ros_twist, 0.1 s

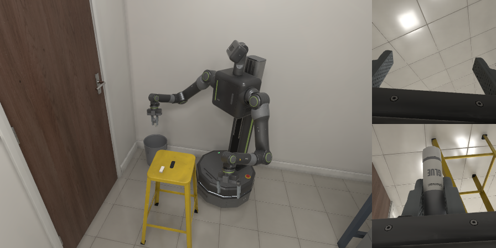R 494 -381 672, 13 26 -96, -74 67 9, 24. L 466 440 638, 19 37 -91, -36 89 29, 110. Camera 1212 1014 1660, -50 -68 -53, -82 57 4

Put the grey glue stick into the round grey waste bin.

right_twist: {linear: {x: -0.092, y: -0.211, z: -0.074}, angular: {x: -0.18, y: 0.15, z: -0.19}}
right_gripper: {position: 0.018}
left_twist: {linear: {x: 0.000, y: 0.000, z: 0.000}, angular: {x: 0.00, y: 0.00, z: 0.00}}
left_gripper: {position: 0.110}
